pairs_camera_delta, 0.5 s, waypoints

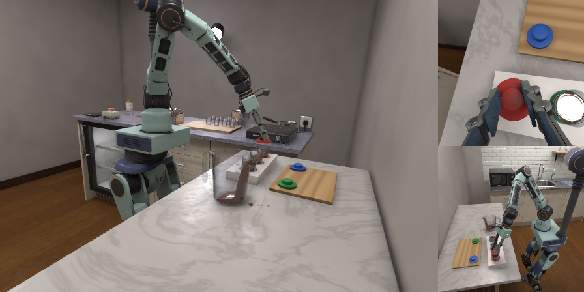R 200 -51 1090, 44 87 21, -4 26 -97, 34. Base. Camera 351, 4 -97 -25

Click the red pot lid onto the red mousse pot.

position x=-2 y=+23 z=+4 grip=-3 | base forward=+0 left=+0 turn_left=+0.0
